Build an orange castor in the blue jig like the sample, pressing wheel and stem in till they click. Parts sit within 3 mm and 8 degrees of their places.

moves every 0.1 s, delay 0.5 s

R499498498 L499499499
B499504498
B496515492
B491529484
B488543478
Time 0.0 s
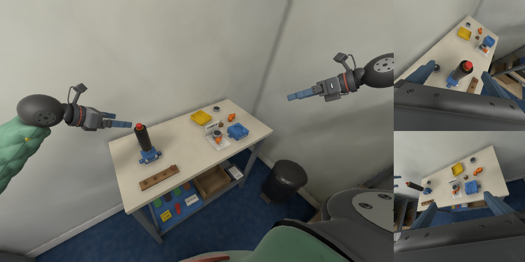C543 R598575374438564545575531558110e689510240 L433592360554562557579486440110e334622245

B486551474
B484557470
B484555471
R504502503 B486550474
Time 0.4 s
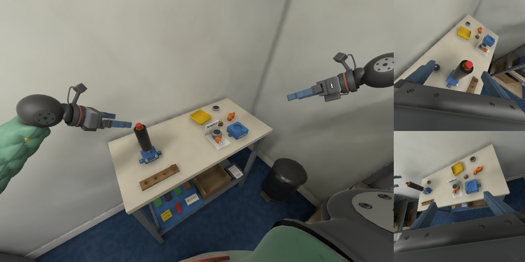C544 R597576374438564545575532558110e689510241 L432592360554562557579486440110e334622243

B489541478
B492528485
B496513494
hold
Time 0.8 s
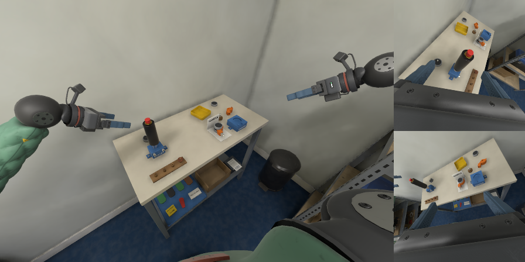C543 R598574374438564545575531558110e692509244 L432592360554562557579486440110e337622245

hold
R501499499
hold
hold
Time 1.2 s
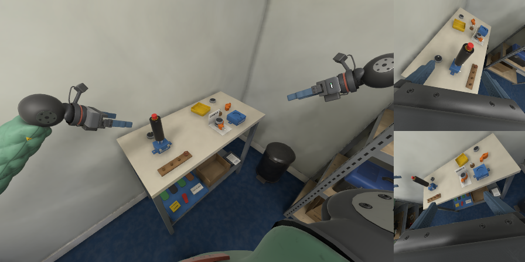C543 R599575375438564545575531558110e691510243 L433592361554562557579486440110e337622247

hold
hold
hold
hold
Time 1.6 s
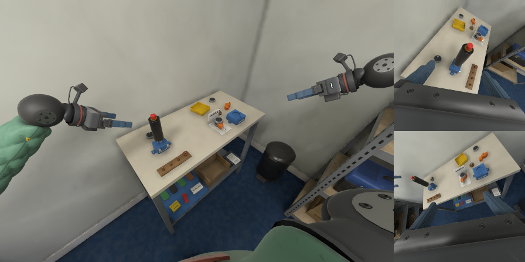C543 R598575374438564545575532558110e689510240 L433592360554562557579486440110e334622245

hold
R489501499501498499460
R478505501501495497460
R464511505501491495460
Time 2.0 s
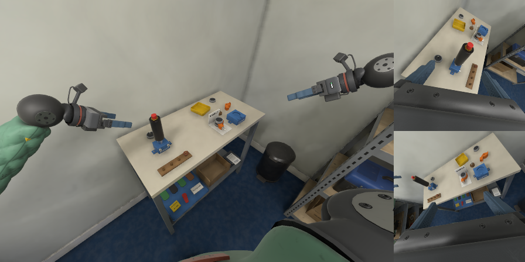C543 R598575374438564545575531558110e690510241 L433592361554562557579486440110e335622246

R454515507502488494460
R449516507502486494472
R448515506502486494500
R449515506502486495500e501537566
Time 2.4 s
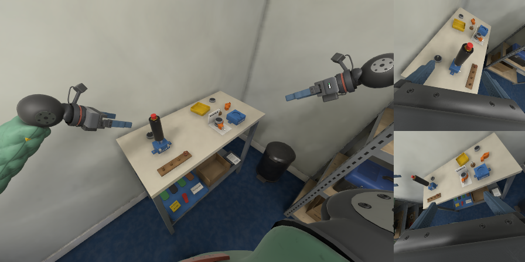C543 R596576375438565544574530560106e689510242 L433592361554562557579486440110e334622246

R449515506502486495500e501554568
R453514506502487496500
R457512505502488496500
R459512504502489497500
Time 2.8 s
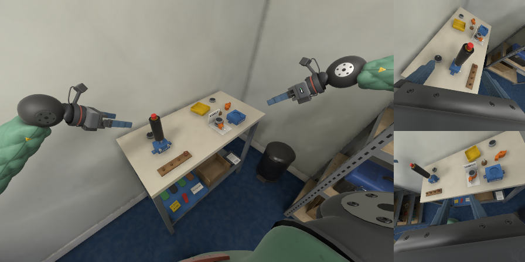C543 R577583378437569534564523573046e690512262 L433593361554562557579486440110e335622245

R463511504502490498500
R463511504502490498500e480577548
R462510504502489497500e471573550
R457512505502487497500e464569553
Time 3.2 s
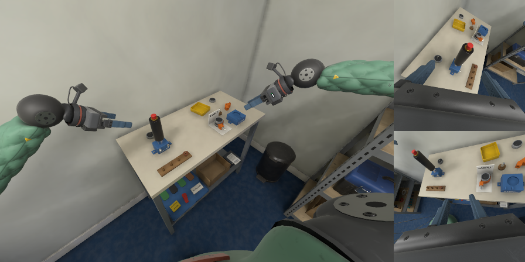C543 R556590381436573523550517585046e690530287 L433592360554562557579486440110e335622245

R454514507502487497500
R452515508502487498500
R450516510502486498500
R451517513502486498500
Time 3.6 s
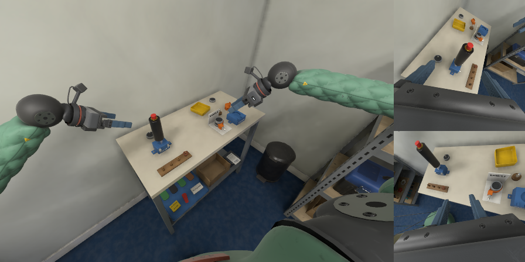C543 R540595383436575516537513592046e685559307 L433592360554562557579486440110e335622245

R452518516503486499500
R454518519502486499500
R456519522502487499500
R456520524502488500500
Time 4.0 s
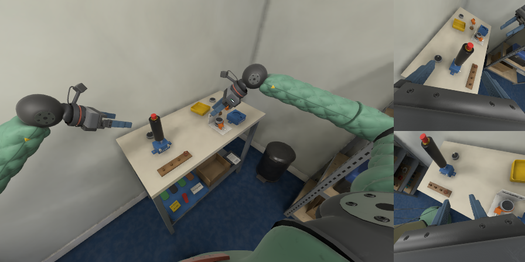C544 R521601386436577505519509598046e669585328 L433592360554562557579486440110e335622245

R457520522502488500500
R455520519502488500500
R454520514502488501500
R452521508502488501500
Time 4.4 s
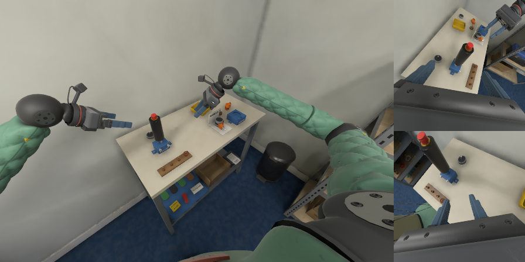C544 R501610394438578493498507600046e647602344 L434592360554562557579486440110e335622245

R452520503502488501500
R451520499502488502500
R451520496501488502500
R454518494501489502500
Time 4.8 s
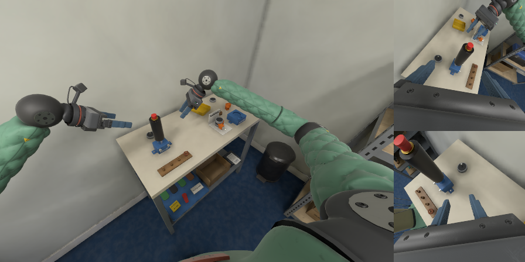C544 R482619403440579484480504598046e626610356 L434592359554562557579486440110e335622244

R460515494501491501500
R473511495501494501500
R485506497501496501500
R494504498
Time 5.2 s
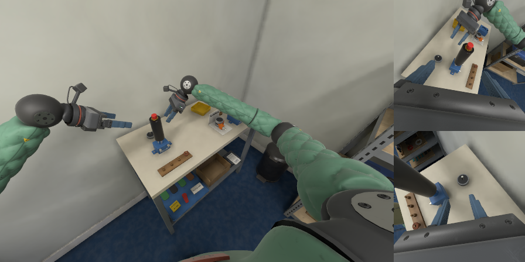C544 R462628404442578475462502592046e605616363 L434592359554562557579486440110e336622244

R498502498
hold
hold
hold
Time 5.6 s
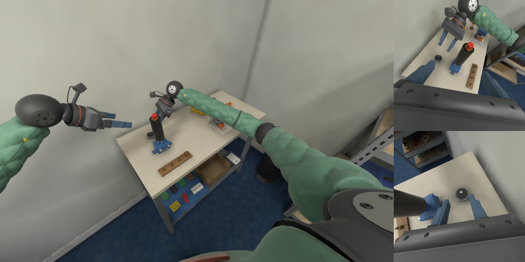C544 R447635402445577468451501587046e589619366 L434592359554562557579486440110e336622244

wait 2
R502497499
hold
R502498499
hold
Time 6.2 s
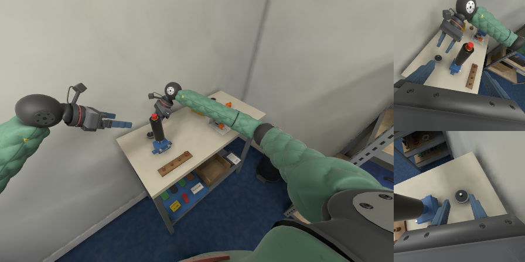C544 R446636402445577468450500587046e587620366 L434592359554562557579486440110e336622244

hold
R498504498
R495511497500500500477
R491519495
R488521494
R488518493
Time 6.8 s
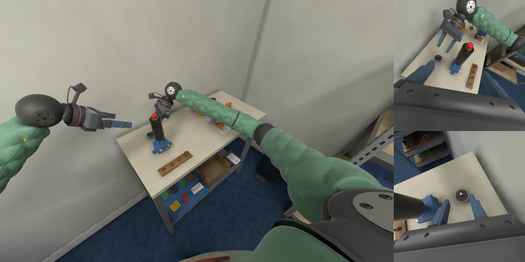C544 R446636402445577468450500587046e588620366 L434592359554562557579486440110e336622244

R491514494
R494510495
R495507495
R497504497
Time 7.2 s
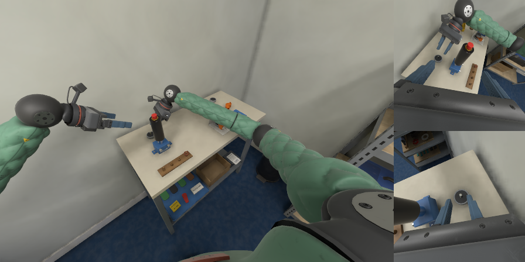C544 R443641401445577468450500587024e586622365 L434592359554562557579486440110e336622244

R499502498500500501477
R500499499
R500498500
hold
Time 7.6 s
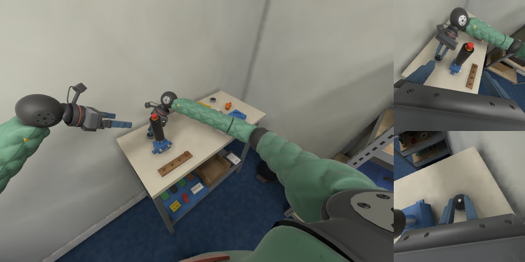C544 R439648399445577468450500587023e583625364 L434592359554562557579486440110e336622244

hold
hold
hold
hold
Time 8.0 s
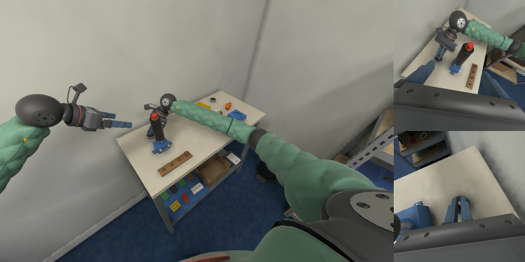C544 R438649398444577468450500587006e582626363 L434592359554562557579486440110e336622244

R501488499500503499500
R503477500500506497500
R509465503500509495500
R518460506499513493500
R534467511499515493500
R547482514499516493500
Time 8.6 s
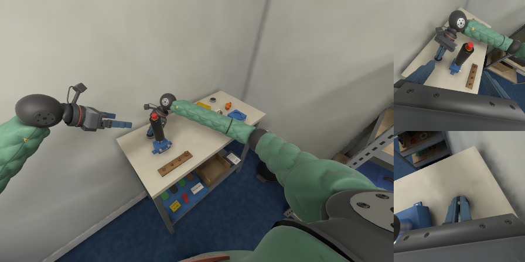C544 R438649398444577468451500587006e582626363 L434592359554562557579486440110e336622244

R555489517499517494500e539491494
R555491517499516494500e538492493
R553492517500516494500
R554491517500517494500
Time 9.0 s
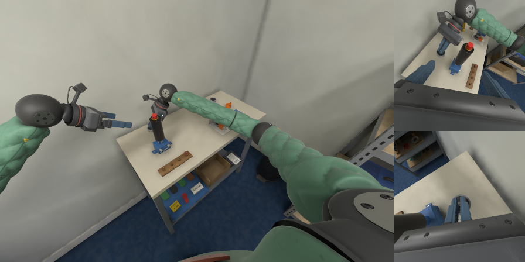C544 R443635400447581477465504594006e586619367 L434592359554562557579486440110e336622244

R554490517500517495500
R554491517500517496500
R554491516501516496500
R555491517501517496500
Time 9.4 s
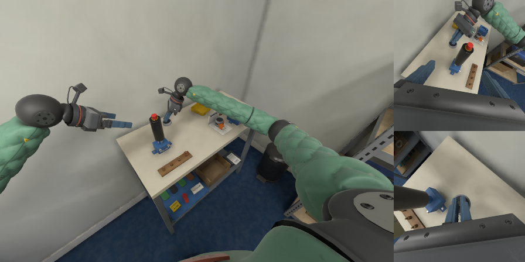C544 R464631407450586488489507599006e602614365 L434592359554562557579486440110e335622244

R553491516501517497500
R553491517501517498500
R553490517501517498500
R553490516501517498500
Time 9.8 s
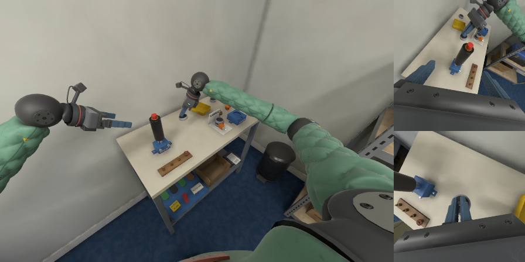C544 R487627415454589500515507599006e620608361 L434592359554562557579486440110e335622244

R553490516502517499500
R553491516502517499500
R553490516502517500500
R553490516502517500500
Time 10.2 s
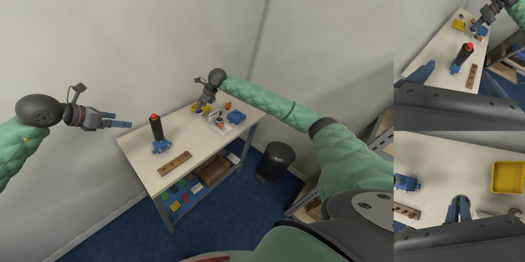C544 R509624422459591513539505592006e636602353 L434592359554562557579486440110e335622244

R553490516503517500500
R553489517503518500500
R551492515503517501500
R548497515504516502500
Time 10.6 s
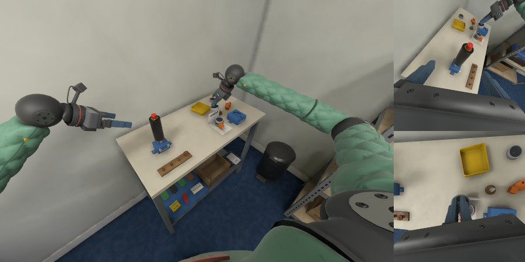C544 R532620430465591524561502580006e650595345 L434592359554562557579486440110e335622244

R538509511503513502500
R524521507502510501500
R510528503502506500500
R502530500502504500500
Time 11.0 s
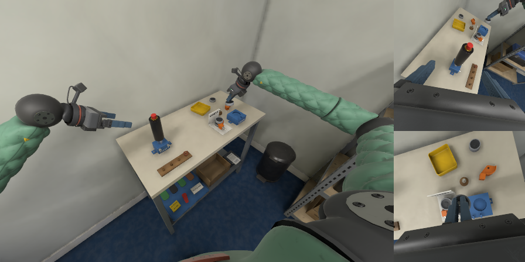C544 R554617437472589535579500562006e662588336 L433592359554562557579486440110e335622244

R499529498
R499521499500502500500
R500513499500501500500
R500506499
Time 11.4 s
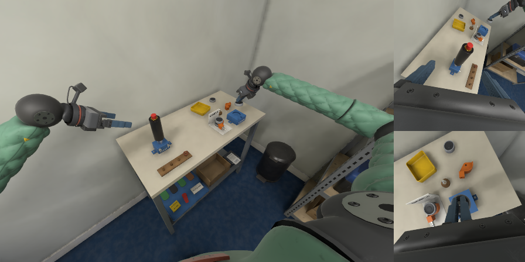C544 R568623442477587543588500547006e669584328 L433592360554562557579486440110e334622245

hold
hold
hold
hold
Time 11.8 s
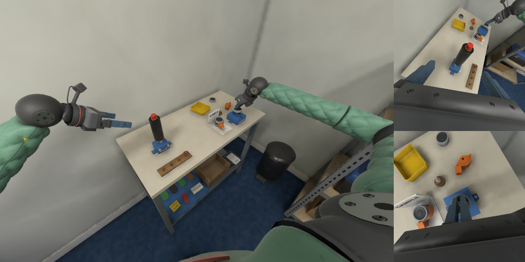C544 R568634442478587544590500544006e669587327 L433592359554562557579486440110e335622244

hold
R498498498
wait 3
R499503498
R498507497
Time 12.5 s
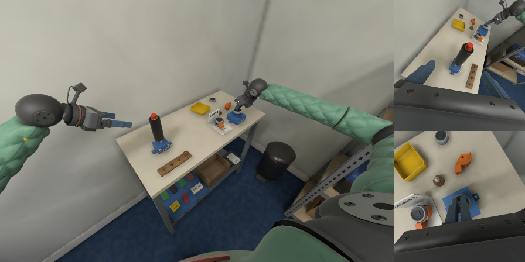C544 R569636442478587545590500544006e669588327 L433592360554562557579486440110e335622244

R498507497
R499504499
R499502500
R498501501
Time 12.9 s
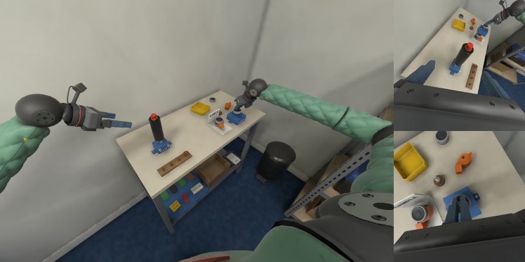C544 R568636442478587545590500544006e669588327 L433592360554562557579486440110e335622244

R498501501502500501500
R498501501504500502500
R499501500506500503500
R498500498508500504500
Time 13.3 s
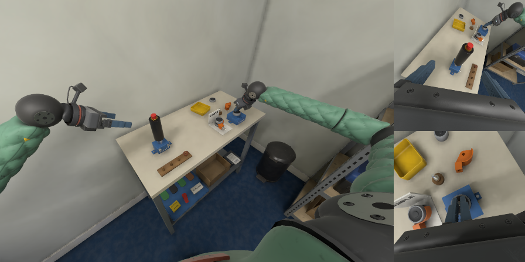C544 R568639442478587545590500544006e668589327 L433592360554562557579486440110e335622244

R499500498509500505500
R499500497508500504500
R499501497505500503500
R498502497
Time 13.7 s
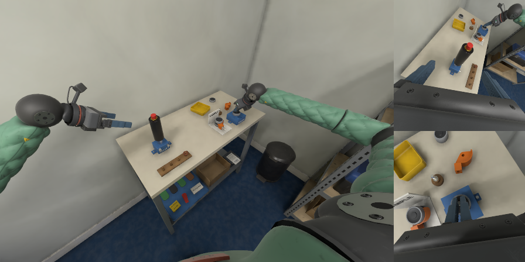C544 R568640442477585547590500544006e668589326 L433592360554562557579486440110e335622245

hold
hold
R499498498500500500500
hold
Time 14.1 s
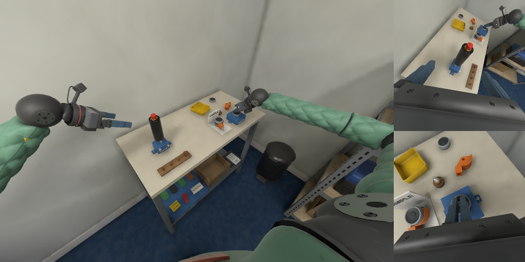C543 R568640442473578557590499544006e672588322 L433592360554562557579486440110e334622245

hold
hold
R500498499500500500500
hold
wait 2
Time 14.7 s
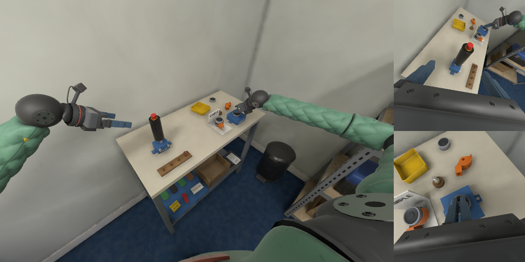C544 R568641442473577558590499544006e673588321 L433592360554562557579486440110e335622244

R499498498500500500513
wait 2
R500498499
hold
R499493498
R498484497501500501536
R497479504
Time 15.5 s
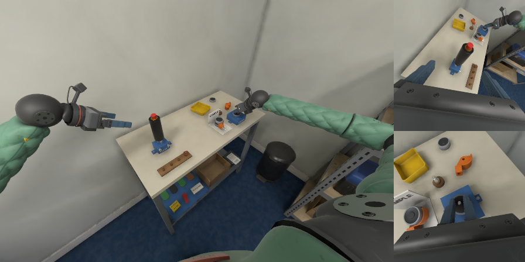C544 R568641441472577557590500544019e673587321 L433592360554562557579486440110e335622245

R495480515500501500500
R491491527500503500500
R488506536501504500500
R488515533501504500500
R491512525
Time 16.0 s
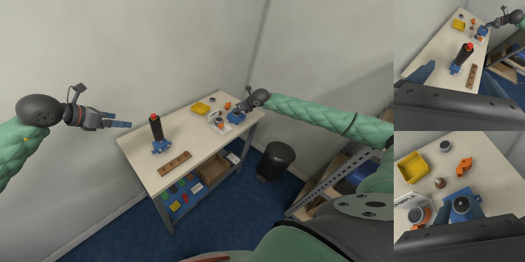C544 R568638441472576558590500544051e673586320 L433592360554562557579486440110e335622244

R496506514501502500500
hold
hold
hold
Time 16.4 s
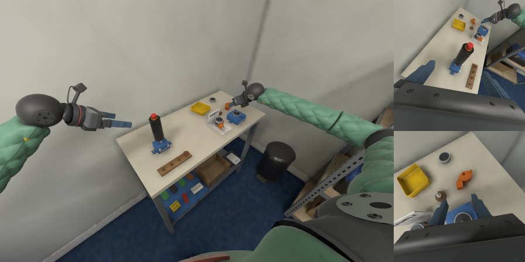C544 R564637454474576559592500540055e667593327 L433592360554562557579486440110e335622245

hold
hold
hold
R499498499
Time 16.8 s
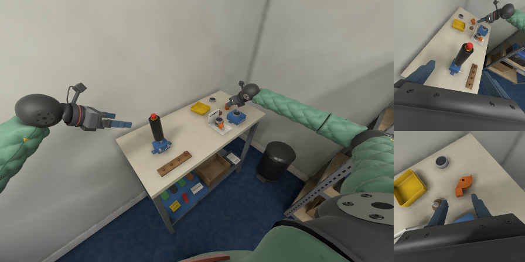C544 R563640459475576560593500538055e661598331 L433592359554562557579486440110e335622244

hold
hold
R499499500
R498503503
R496508506500501500480
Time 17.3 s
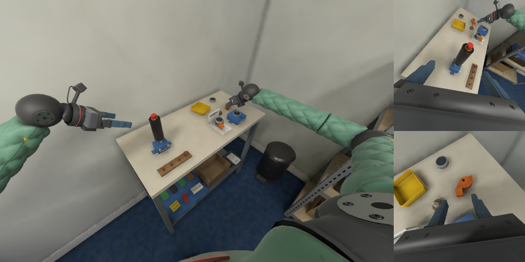C544 R563640459475576560593500538055e661599331 L433592359554562557579486440110e335622244

R494513510500502500500
R493517513
R493515511
R496511509
R497507506
R497505505
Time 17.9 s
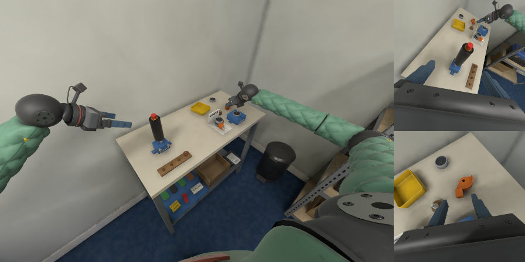C544 R562642461475576560593500538047e659600333 L433592360554562557579486440110e335622245

R498502503
R498501501500501500465
hold
R500499499
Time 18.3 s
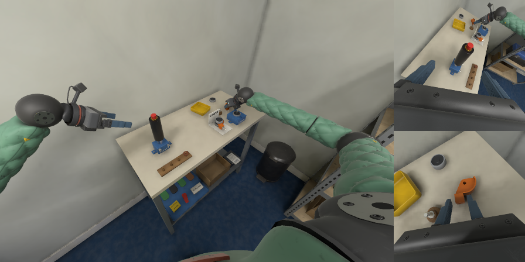C544 R560649466476576560593500536035e654605335 L433592359554562557579486440110e335622244

hold
hold
hold
hold
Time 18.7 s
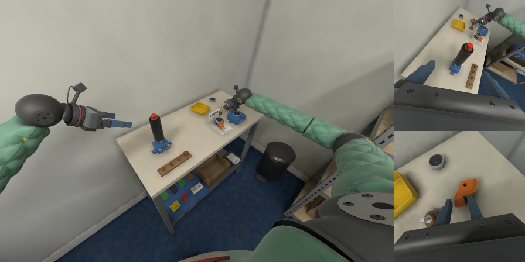C544 R559651468476576561593500536035e652607336 L433592359554562557579486440110e335622244

hold
R500488499500499500500
R500476498e500491505
R502462492500497500500
R504456482500495499500
R509461468500493500500
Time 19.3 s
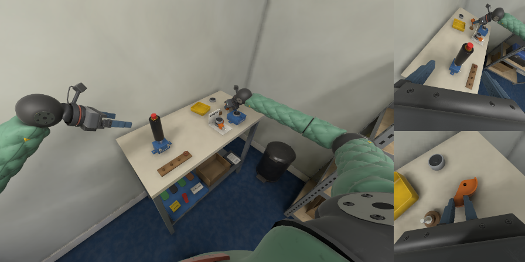C544 R559651468477576561593500536021e652607336 L433592359554562557579486440110e335622244

R513473455500491500500
R516481449500490500500
R517482447500489500500
R516483449500489500500
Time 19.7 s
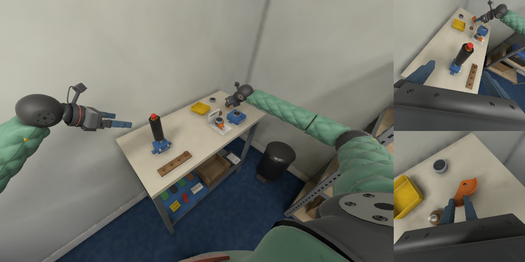C544 R559643466475576560593500538021e655602336 L433592359554562557579486440110e335622244

R514487452500490500500
R509502465499492501500
R505517480499495501500
R502520492
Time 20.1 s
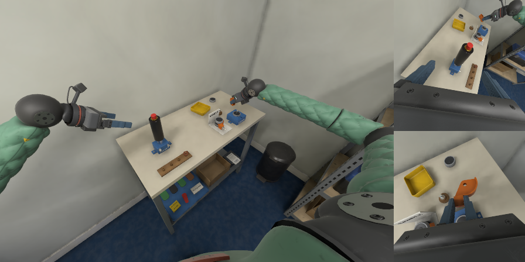C544 R564631450469576557588500548021e668590326 L433592359554562557579486440110e335622244

R501514497500499500500
R500508498
R499505498
hold
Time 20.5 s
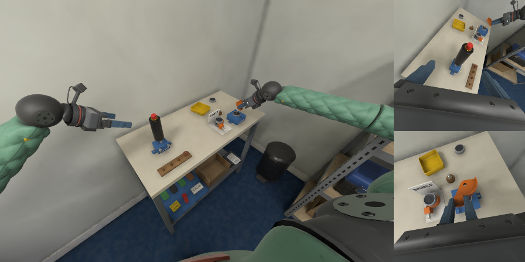C543 R570627432461576552580500560021e680574314 L433592360554562557579486440110e335622245

hold
R500498499
hold
hold
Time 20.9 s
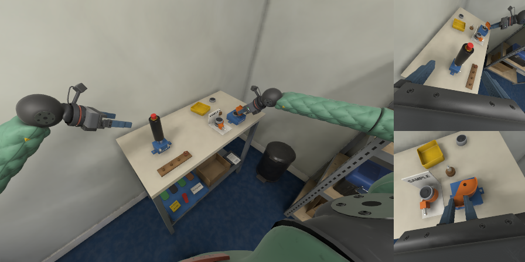C544 R571634430459576551579501562021e681574312 L433592360554562557579486440110e335622244

R500499499
R500501499501500500500
R500503499
R500503499
R500503499
R499503498
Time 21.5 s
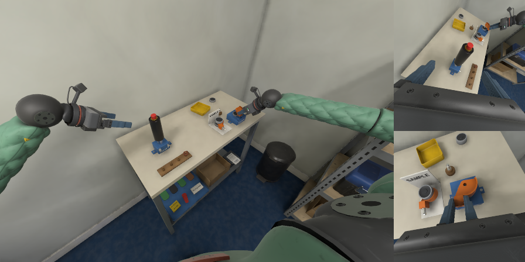C544 R571635430459576551579501562021e681574312 L433592360554562557579486440110e335622245

R499503498500499500500
R500502499
R501501499500496500500
R502500499501494500500
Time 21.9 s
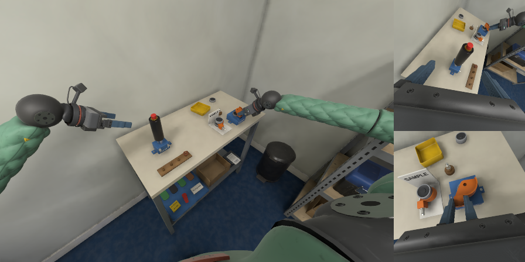C544 R571637430459576551579500562021e681575312 L433592360554562557579486440110e335622245

R503500500501494500500
R502500500500495500500
R501501500500499499500
R500503500501502499500
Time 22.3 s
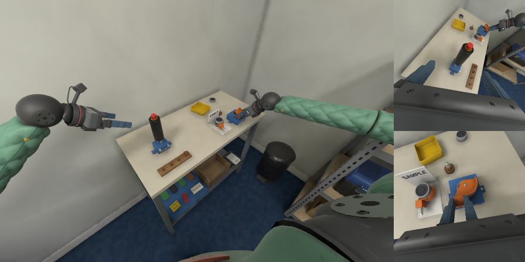C544 R571639430459576551578500563021e681575312 L433592360554562557579486440110e335622245

R500504500501504499500
R499504499500504499500
hold
R499500499500501500500
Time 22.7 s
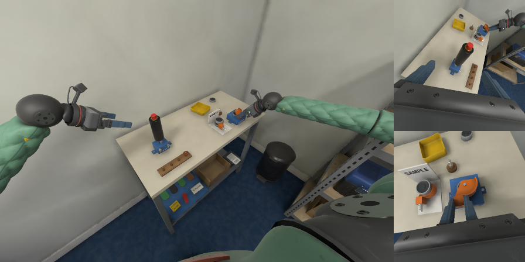C544 R572639430454575547573501569021e681574312 L433592360554562557579486440110e335622245

hold
hold
R500499499500500500512
hold
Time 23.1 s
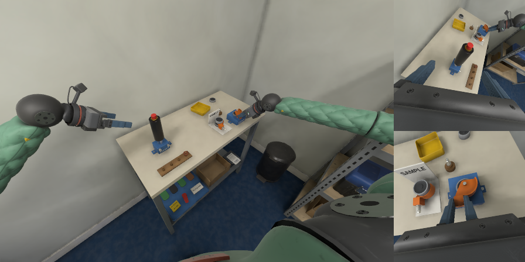C544 R571641430457575550576500566021e681576312 L433592360554562557579486440110e335622245

hold
hold
hold
hold
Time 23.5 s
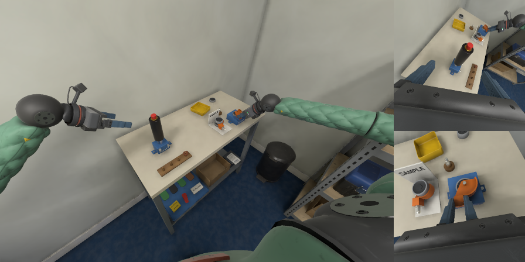C543 R571641430457576550576500565021e680576312 L433592360554562557579486440110e335622245

R500494499
R500485498
R497476504500501500540
R491473515501502500540
R483480528501504500540e480527526
R478495538501505500540
